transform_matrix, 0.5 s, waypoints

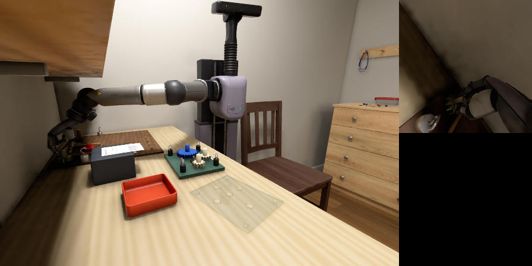R 237 -720 826, 0 0 -100, 24 -97 0, 9, tips 13 28 104, 20 50 105, 5 50 105, -8 34 50. Base. Camera 945 -478 1043, -92 32 -25, 33 95 0
matrix: 0.971 0.240 0.001 0.237 0.240 -0.971 -0.002 -0.720 0.000 0.002 -1.000 0.826; gripper: 0.009; thumb: 0.013 0.028 0.104; index: 0.020 0.050 0.105; middle: 0.005 0.050 0.105; ring: -0.008 0.034 0.050
base: 0.000 0.000 0.000

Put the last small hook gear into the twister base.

matrix: 0.971 0.241 -0.001 0.235 0.241 -0.971 -0.003 -0.719 -0.002 0.003 -1.000 0.845; gripper: 0.000; thumb: 0.014 0.037 0.102; index: 0.019 0.046 0.104; middle: 0.005 0.046 0.103; ring: -0.008 0.035 0.048
